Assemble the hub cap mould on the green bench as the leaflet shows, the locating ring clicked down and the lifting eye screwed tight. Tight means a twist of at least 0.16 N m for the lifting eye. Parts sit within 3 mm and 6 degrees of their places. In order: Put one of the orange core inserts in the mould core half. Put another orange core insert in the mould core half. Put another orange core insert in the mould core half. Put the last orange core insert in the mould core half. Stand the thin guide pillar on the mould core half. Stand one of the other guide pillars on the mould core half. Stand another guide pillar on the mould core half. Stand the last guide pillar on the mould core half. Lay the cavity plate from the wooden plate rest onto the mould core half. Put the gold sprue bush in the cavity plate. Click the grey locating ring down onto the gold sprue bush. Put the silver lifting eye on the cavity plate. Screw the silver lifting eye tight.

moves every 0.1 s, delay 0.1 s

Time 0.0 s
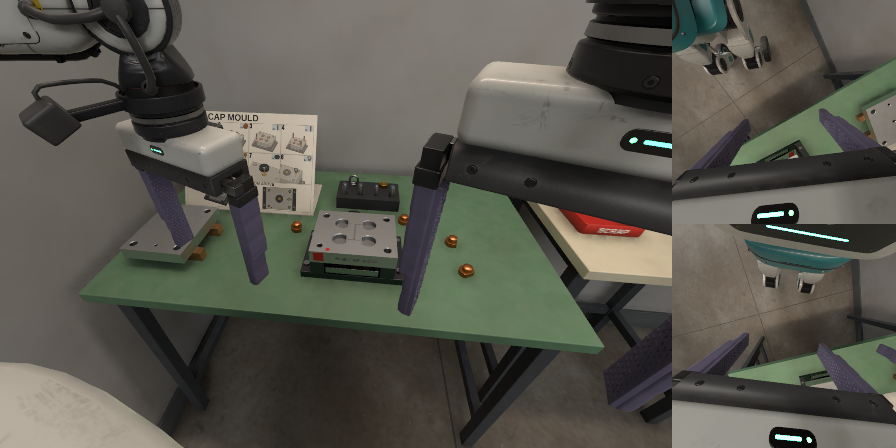C538 R534551277500600500413500549128e598497240 L464570317500600500413500549128e393505293 E530538

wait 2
L502500498499499499500
L504501496498497497500
L507501494496494495500e497502498
L511501492495492493500e497501496
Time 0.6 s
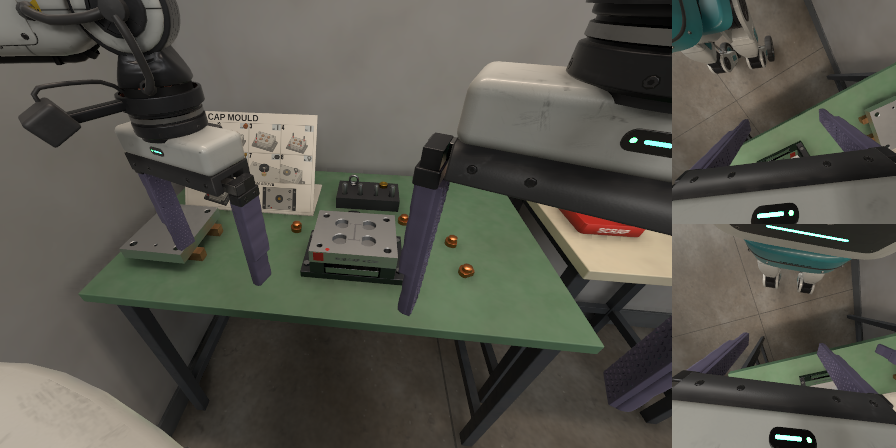C538 R534551277500600500413500549128e598497240 L465570316503600498411504546128e392506293 E530538

L514501490493490492500e496503497
L517500488491488490500e494505496
L521498488490486488500e493506495
L524495487488483486500e493508495
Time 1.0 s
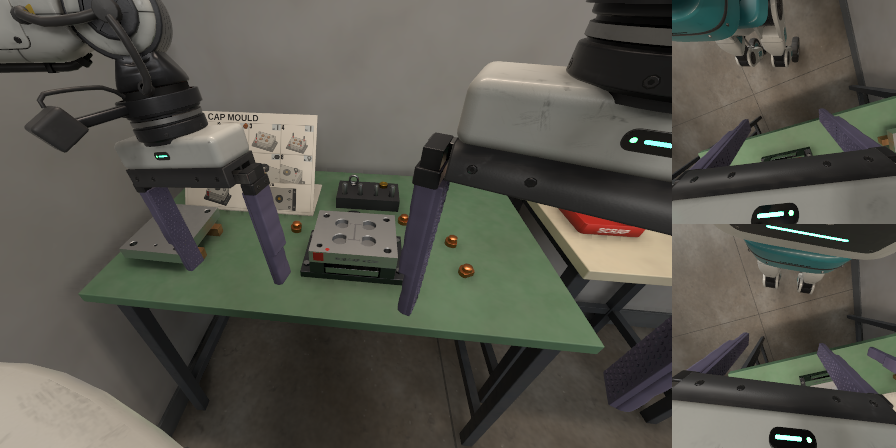C538 R534551277500600500413500549128e598497240 L472570311518598488407521529128e391507291 E530538

L527491487485481485500e492509495
L530487488483479484500e492510495
L533482490480476483500e491511494
L535477494477475482500e491513495
